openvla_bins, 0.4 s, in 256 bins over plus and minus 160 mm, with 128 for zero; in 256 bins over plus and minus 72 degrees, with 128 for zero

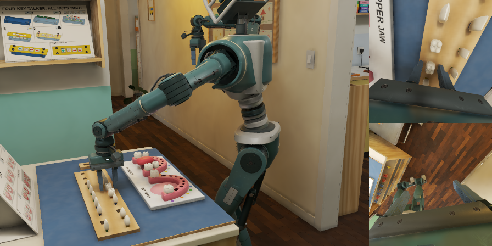R 70 -324 2018, 2 97 26, 36 -25 90, 110. L -267 219 1333, 2 96 27, -92 12 -37, 37. Base. Camera 1371, -2 -97 -26

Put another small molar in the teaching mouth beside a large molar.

128 128 128 128 128 128 255 128 128 128 128 128 128 36 128 128 128
